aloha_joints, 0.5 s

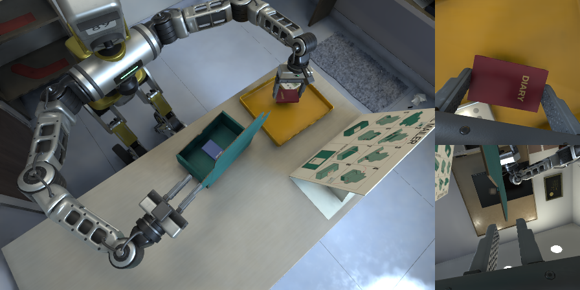R joints 108 38 -106 52 13 79 95, 563 -141 251, -2 100 0, -100 -2 0, 24. L joints 111 56 -103 68 -73 87 -32, 542 382 58, 18 -17 -97, -70 -71 0, 87. Torso joints 236. Base. Camera 685 -224 854, -23 31 -92, 73 68 5
[1.942, 0.971, -1.795, 1.188, -1.277, 1.516, -0.562, 0.79, 1.889, 0.671, -1.852, 0.916, 0.228, 1.375, 1.657, 0.22, 0.236, 0.000, 0.000, 0.000]

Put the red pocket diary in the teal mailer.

[2.004, 0.962, -1.757, 1.230, -1.257, 1.605, -0.566, 0.73, 1.889, 0.670, -1.852, 0.915, 0.228, 1.374, 1.657, 0.22, 0.236, 0.000, 0.000, 0.000]
